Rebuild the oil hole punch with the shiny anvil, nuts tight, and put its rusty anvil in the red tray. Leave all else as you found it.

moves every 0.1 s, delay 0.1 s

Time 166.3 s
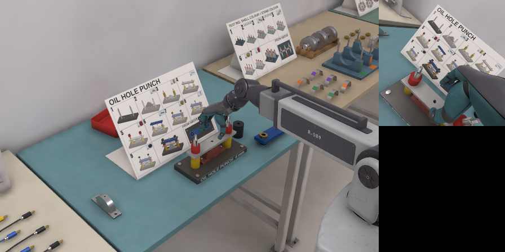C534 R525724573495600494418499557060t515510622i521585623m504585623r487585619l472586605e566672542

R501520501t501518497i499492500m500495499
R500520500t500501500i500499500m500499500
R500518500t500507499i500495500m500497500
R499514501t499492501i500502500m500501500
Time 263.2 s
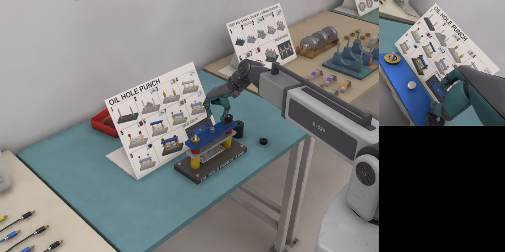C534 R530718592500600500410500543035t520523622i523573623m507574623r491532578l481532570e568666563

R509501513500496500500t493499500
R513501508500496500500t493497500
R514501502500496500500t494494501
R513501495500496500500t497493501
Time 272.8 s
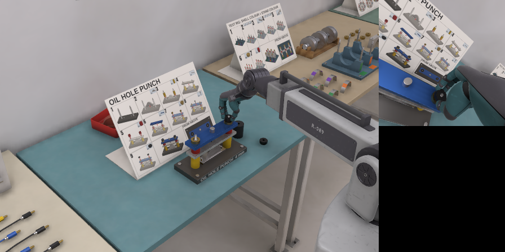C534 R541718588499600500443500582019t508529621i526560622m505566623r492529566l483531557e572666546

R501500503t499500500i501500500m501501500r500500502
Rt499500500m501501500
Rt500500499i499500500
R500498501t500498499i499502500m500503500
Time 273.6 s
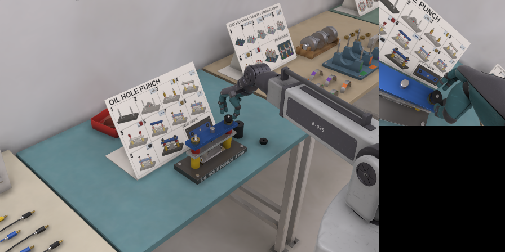C534 R542713589500600500443500582041t511519621i526574622m506576623r492530572l483530563e572663546

R535491513t502499501i499501500m500501500r500501503l500501504
R544496516500502500500m500498500r500501502
R548501517l499501504
R548505517500502500500t501501500l500501502
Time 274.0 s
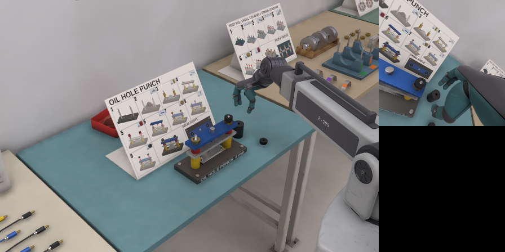C534 R557710595499600500445499584046t514517622i524578622m506578623r491531577l483531568e583660549

R545514516500502499500l500501502
R540525514500502499500
R527537510500502499500
R516545506500503499500l500501501
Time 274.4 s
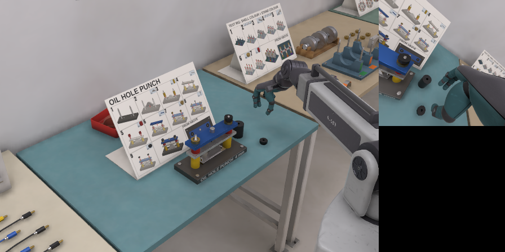C534 R575717601499600500447500585044t515518622i524578622m506577623r491532578l482532570e597664554

R506548502
R501547500500502500500
R499539500l500500501
R499528500
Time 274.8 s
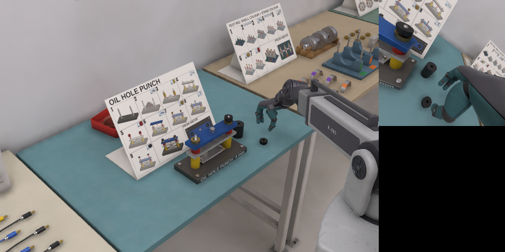C534 R578737601499600500450500587044t515518622i524577622m506577623r491532578l482532570e600680555

R499515500
hold
hold
hold
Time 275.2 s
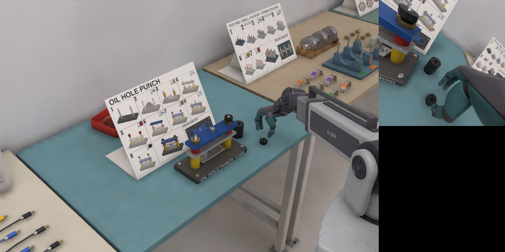C534 R578742601500600500450500587044t515518622i524577622m506577623r491532578l482532570e600686556

hold
R499507500500495500500t500501500i500499501m500498500
R499515500500490500500i500500501m500499500
R499520500500490500500t501515497i499492500m500492498r500499498l501500499
R500521500500493500500t500501500i500497500m500499500r500499500l500500501
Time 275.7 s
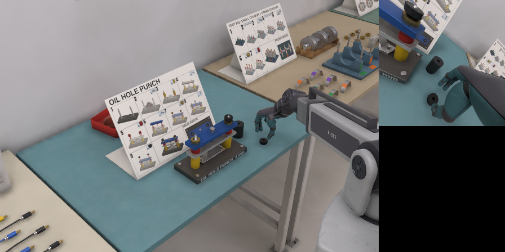C534 R578745601500600500444500583043t515518622i524577623m506576623r491532578l482532570e601689557

R500518500t500502500i500496500m500499500l500500501
R500512500t500496501i500501500m500502501
R499507500
Rr500500499
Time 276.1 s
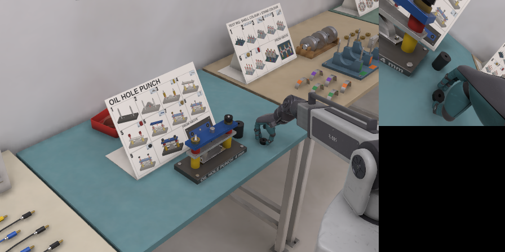C534 R578752601500600500439500579035t515523622i524573623m506573623r491531579l482532571e602695558

hold
hold
R500499501500499500500t500503500i500495500m500496500
Rt500504500i500493500m500495500
Rt500504500i500493500m500495500
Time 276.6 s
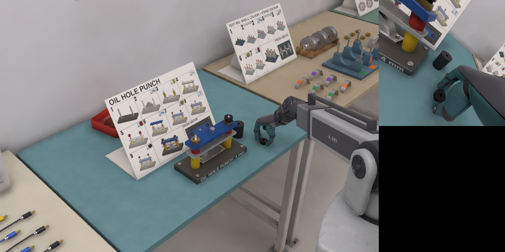C534 R578753601500600500439500579035t515523622i524572623m506573623r491531578l482532571e602695558

R499501500t500504501i500493500m500495500
Rt500499500i500493499m500495500
Ri500498500m500497500
Rt500507498i499497499m500498499r500500499l501500500
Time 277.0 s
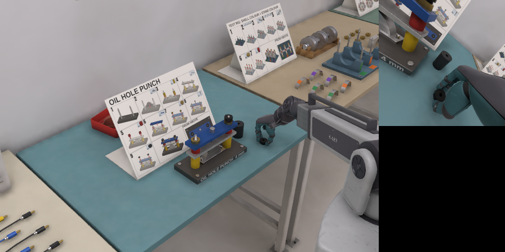C534 R578753601500600500438500579026t515524622i524564623m506566623r491531578l482532571e602695558

Rt501514496i499496499m500498498r500499496l501500497
Rt501517496i499494499m500495498l502499496
Rt502514496i499493499m500494498r500499496l502499496
Rm500493498r500499496l502500496
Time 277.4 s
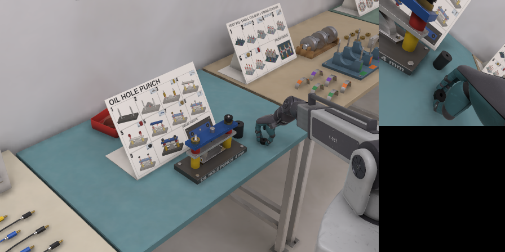C534 R578753601500600500438500579023t515527621i524565623m506567623r492530575l483531567e602695558

Ri499492498r500499496l501500496
R499499501r500499496l501499496
R499492500500499500500r500499496l501499496
R499483500500497500500r500499496l501500496
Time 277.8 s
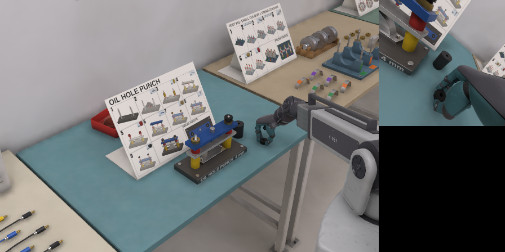C534 R578753601500600500438500579023t515527622i524564623m506566623r492529572l483531562e602695558

R500471500500493500500r500499496
R499461501500488500500r500499496
R499453501500485500500r500500496l500501499
R499449500499483500500
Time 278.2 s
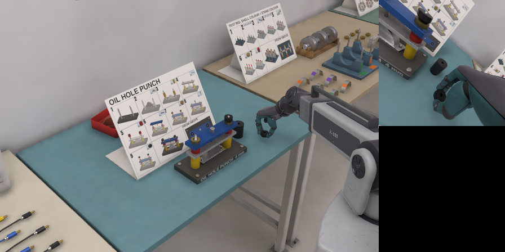C534 R578739601500600500429499570023t515527622i524564623m506566623r492528567l484530558e604682560

R496447498499480500500
R490448495500479500500
R480455489500477500500r500501497
R471463483499476500500
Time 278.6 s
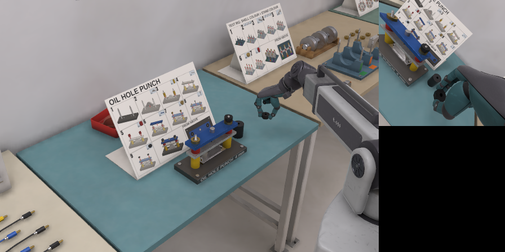C534 R576720600500600500414500551023t515527622i524564623m506566623r492528565l483531557e605668564

R462474478499476500500
R457484474499478500500
R454492472500479500500
R453497471499481501500
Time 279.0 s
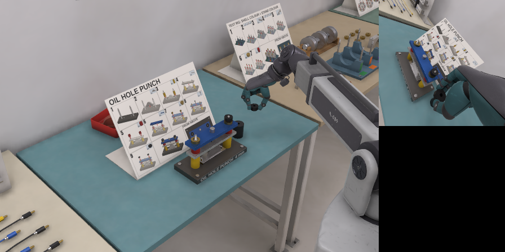C534 R562708591501600500402501520023t515527622i524564623m506566623r492529564l483531557e595658565

R453500471499482501500
R454501472499482501500
R454501472500482500500
R453500471499482500500
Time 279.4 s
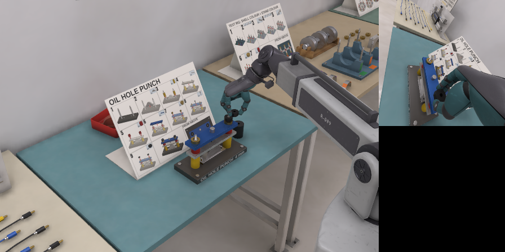C534 R543707579500600500400500494023t515527622i524564623m506566623r492529564l483531557e580658561

R453500471499482501500
R453501472499481501500
R456502473500482501500
R459503475500484500500
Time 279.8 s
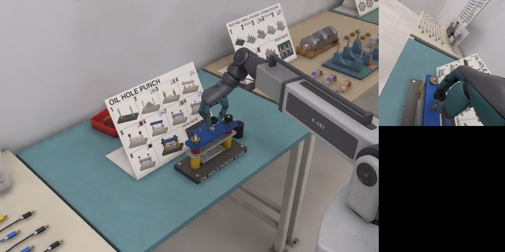C534 R524707567500600500405500468023t515527622i524564623m506566623r492529564l483531557e561658558

R471508482499488500500
R483513490499492501500
R494510497499496501500
hold
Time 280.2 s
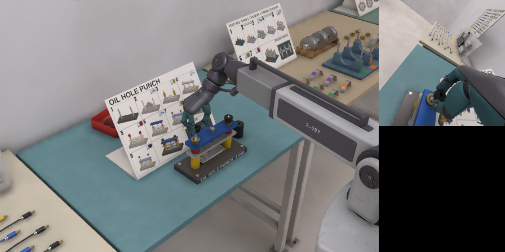C534 R512710559500600500413500451023t515527622i524564623m506566623r492529564l483531557e548660555

R500500500
hold
hold
R500502501
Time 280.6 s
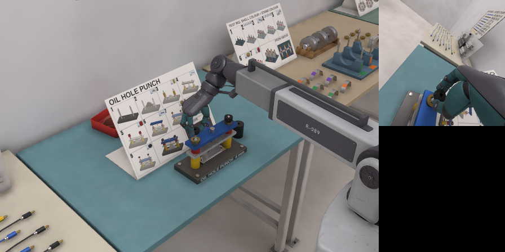C534 R511711558500600500414500450023t515527622i524564623m506566623r492529564l483531557e548661555

R501504501
R501505501
R500504501
R500503501
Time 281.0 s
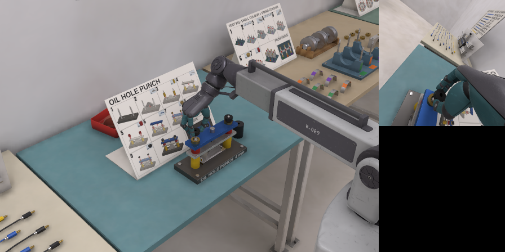C534 R512713558500600500414500450023t515527622i524564623m506566623r492529564l483531557e548662555

R500503501
R500503501
R500503501
hold
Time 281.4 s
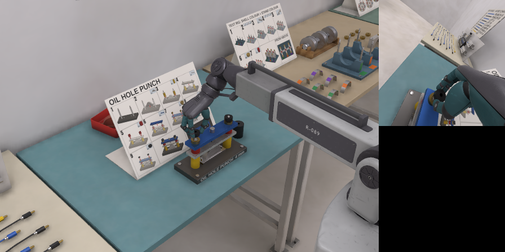C534 R512714558500600500414500450023t515527622i524564623m506566623r492529564l483531557e548663556

hold
hold
R499503500t503519494i498489498m500489496
R499506500t503523492i498488497m499488495
R500506500t503524492i498487497m499487495
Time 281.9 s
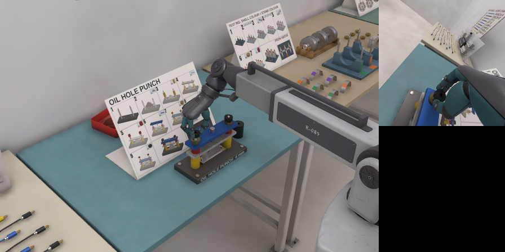C534 R511715558500600500414500450022t516527622i524563623m506566623r492529564l483531557e548665555

R500505501500503500500t502524491
R499503500500522500500
R498501500500543499500
R498502500500554499500
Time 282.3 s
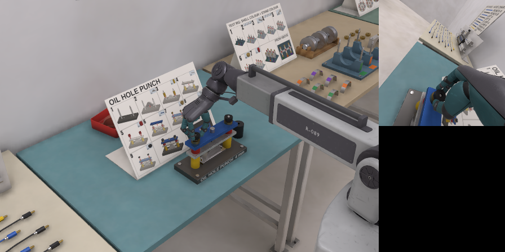C534 R511717558500600500408500460022t516527622i524562623m506565622r492529564l483531557e550666553

R499502501501556500500
R499501501501556500500
R499502500501556500500t505526490i498490497
R499502500501556500500
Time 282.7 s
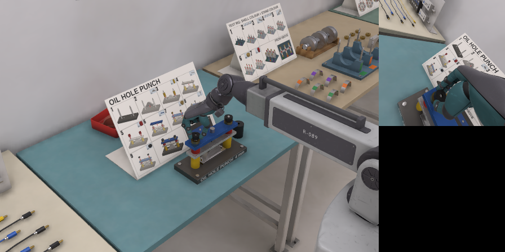C534 R511717558500600499411501545021t514527622i524561623m505565622r492529564l483531557e553665529

R499502500501556500500
R499502500500556499500t505524491i498488497
R499502500500553499500
R499501500501535499500
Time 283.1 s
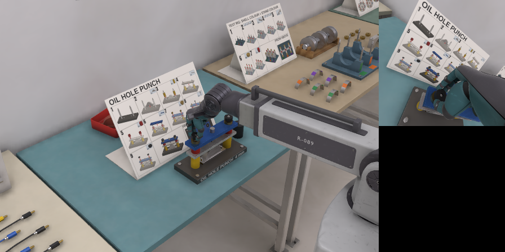C534 R511717559499600499461501592021t514528621i524564623m505566623r492529564l483531557e544665519

R499501500501515499500
hold
hold
R500502500500499499500t504517494i498490497m500489496l501500500
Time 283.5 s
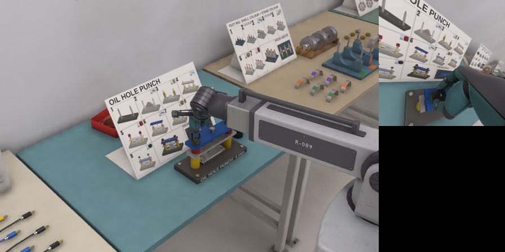C534 R511717559499600500491499600021t515529621i524563623m505567623r492529564l483531557e537665516

Rt501506499i499496500m500496499r500500499l501500500
R499502499499499500500t500499500i500501500m500501500r500500501l500500501
R499502501r499500500l500500501
R500501509t500499500m500500499r500500499
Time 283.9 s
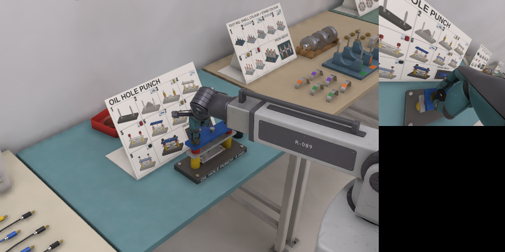C534 R511717559500600501490499599024t515528622i524565623m505568623r493529564l483531556e537666516

R499499516t500499500i500501500m500500499r500500499
R493499515t500499499i500503500m500503500
R488500511500498500500t500502499i500508500m500506501r500500503l500500504
R487501511500496500500t501507498r499501507
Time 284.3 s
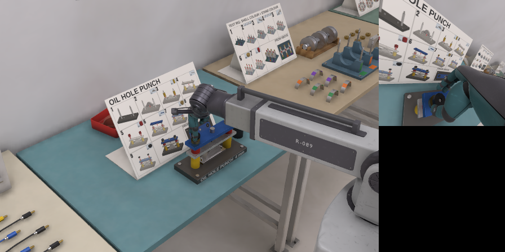C534 R509717562500600500490500599038t514515623i524566623m505569622r492529565l483531557e536665520

R490501513500496500500t501510498m501502500r499501505l500500509
R495500515500496500500t500511499r499500503l500499507
R501500516501496500500t499510499r500501503l500501507
R508500513500496500500t498507499r500501503l500501505
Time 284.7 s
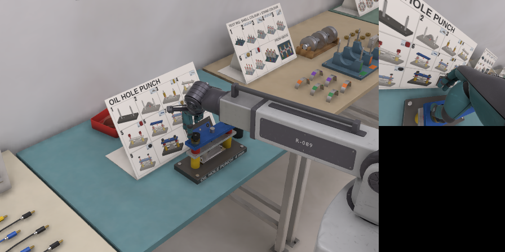C534 R505717567500600500484500599036t517522622i524573623m506573623r492530572l482530565e533665526

R512500509500496500500r500501503l500502504
R514500505500496500500t497500500r500501503
R514501500500496500500t499497501l500501502
R512501495500495500500t498494501
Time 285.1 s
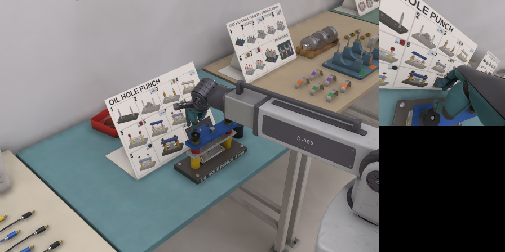C534 R509717570500600500479500598030t516528620i524573623m506573623r492531577l482532569e537665528

R510501491500495500500t498492502
R504501488500496500500t499490502l500500501
R498501486500496500500t500488502
R491501486500496500500t502488502
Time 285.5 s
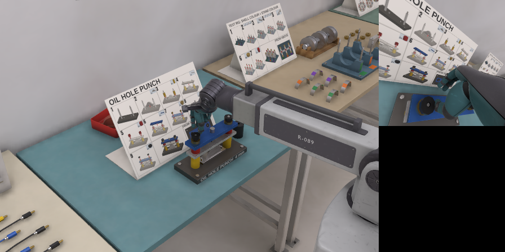C534 R513717568500600500473500596030t512528621i524573623m506573623r492532578l482532570e543665525

R486501488500496500500t506488502
R482500492500497500500t510492502
R480500498500497500500t513500501
R482501505500496501500t512505500
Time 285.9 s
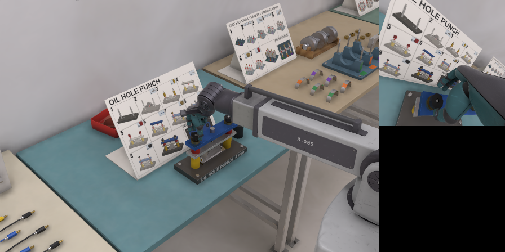C534 R509717562500600500467500594048t511510623i524573623m506573623r492532578l482532570e539665522

R486501510500496501500t507509499
R492500512500496500500t501508499
R498500514500496500500t496506499
R504500513500496500500
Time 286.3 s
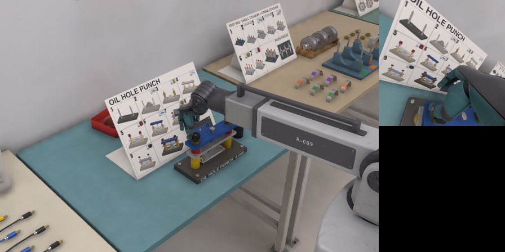C534 R504717565500600500462500592040t520518622i524573623m506573623r492532578l482532570e537666525

R509500511500496500500t496502500
R513501508500496500500t494501500
R516501504500496500500t493499500
R515501498500496500500t493497501
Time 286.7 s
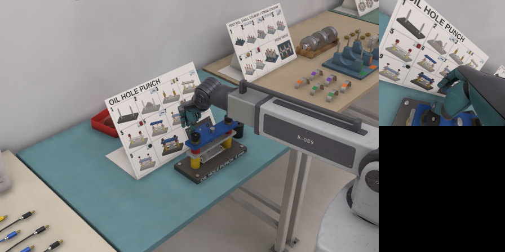C534 R507717570500600500456500590032t519526621i524573623m506573623r492532578l482532570e541665530

R512501493500496500500t494494501
R507501488500496500500t496492501
R502501485500496500500t498491501
R495501485500496500500t502490502
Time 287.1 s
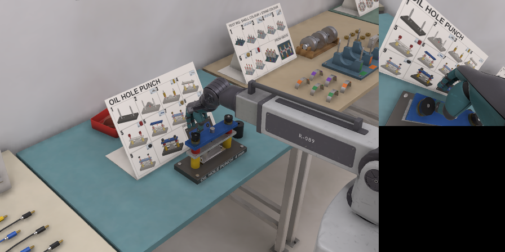C534 R511717568500600500452500588030t511528621i524573623m506573623r492532578l482532570e545665528

R490501486499496500500t505491502
R485501489499496500500t510493502
R482500493500496500500t514499501
R481500499500496501500t515506501
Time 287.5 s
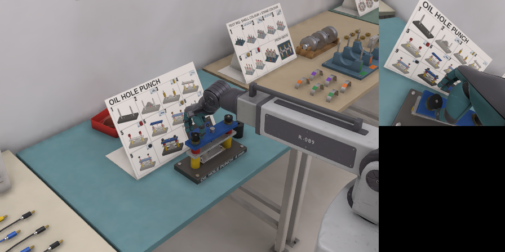C534 R509717563500600500446500584046t504512622i524573623m506573623r492532578l482532570e545666524

R483501505500496501500t512512499
R489501511500496500500t506513498
R495500513500496500500t498507499
R501500514500496501500t495502500
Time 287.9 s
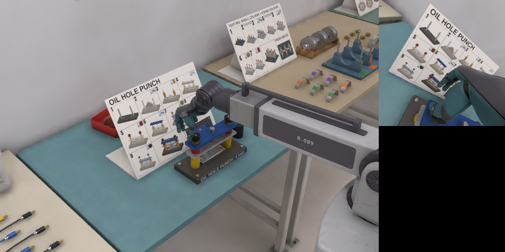C534 R502717564500600500441500581038t521520622i524573623m506573623r492532578l482532570e540666526

R506500513500496501500
R511501510500496500500t496499500
R514501507500496500500t495498500
R514501501500496500500t494496500
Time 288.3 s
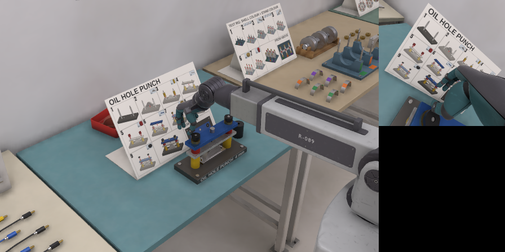C534 R505717569500600500436500577032t519526621i524573623m506573623r492532578l482532570e544666532

R513501496500496500500t494494501
R510501490500496500500t496492501
R506501486500496500500t498491502
R500501484500496500500t501490502
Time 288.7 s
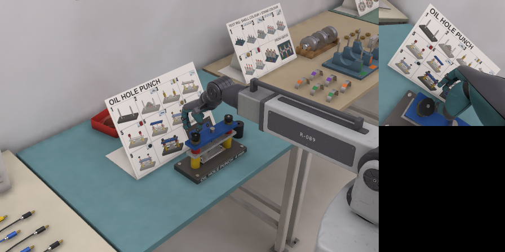C534 R509717567500600500432499573031t510527621i524573623m506573623r492532578l482532570e548666530

R495501483499496500500t504490502
R499500483t509492502
R506499484t513498501
R507499490t512503500
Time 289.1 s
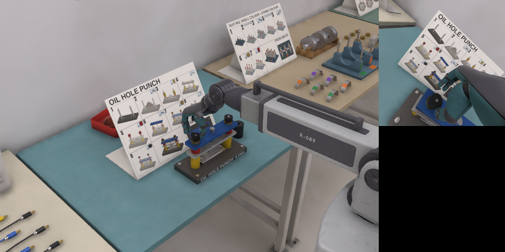C534 R510717561500600500429500570044t511514623i524573623m506573623r492532578l482532570e550666525

Rt503506499
Rt499506499
hold
R499500502
